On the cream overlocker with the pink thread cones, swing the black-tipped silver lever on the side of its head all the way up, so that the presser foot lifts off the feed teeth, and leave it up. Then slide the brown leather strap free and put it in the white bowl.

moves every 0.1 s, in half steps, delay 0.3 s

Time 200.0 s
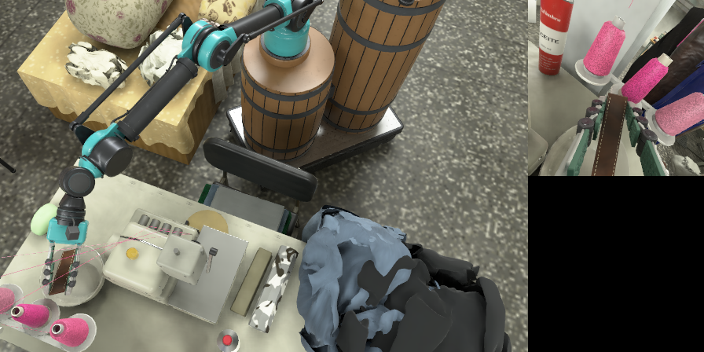C565 R384756294485541410406467501033

R497554492
R493568490
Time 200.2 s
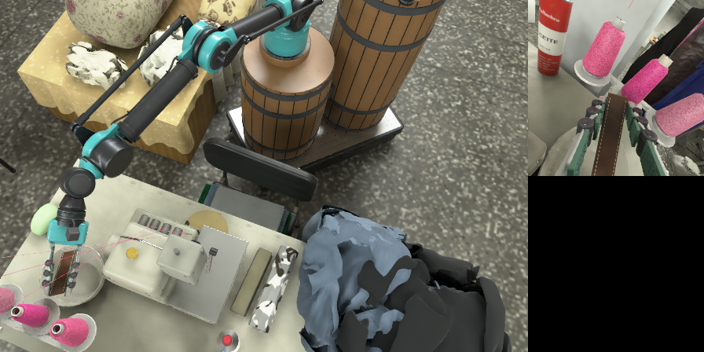C565 R384756294485540410406467501033

R496564494
R496560494
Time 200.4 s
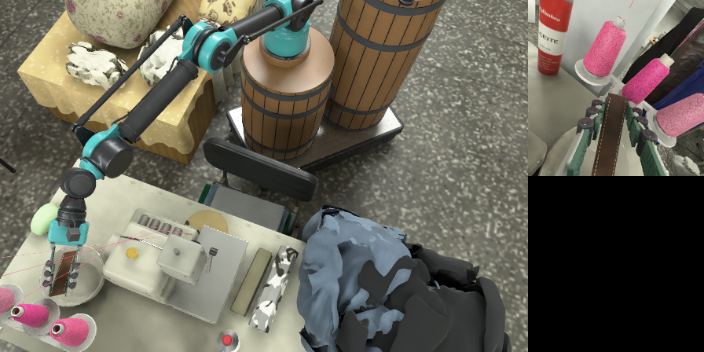C565 R384758293485541410406467501033

R500536496
R501512503
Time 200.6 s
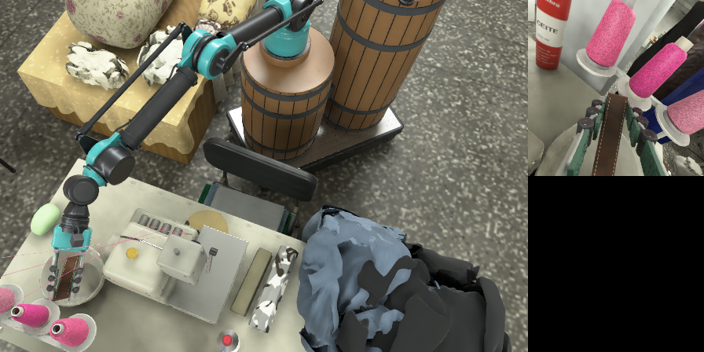C565 R383764293485539409406466502033

hold
hold
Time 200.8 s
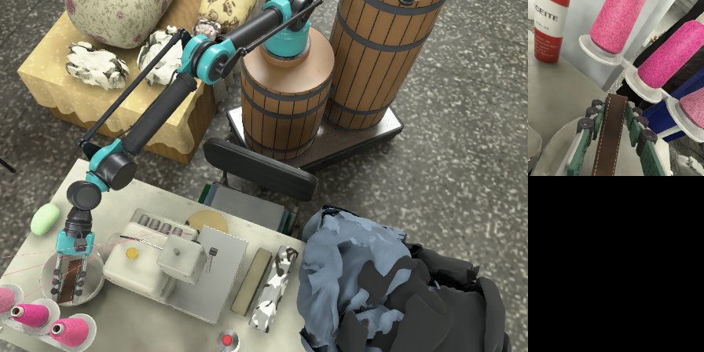C565 R383772291485540410406467501033

hold
hold
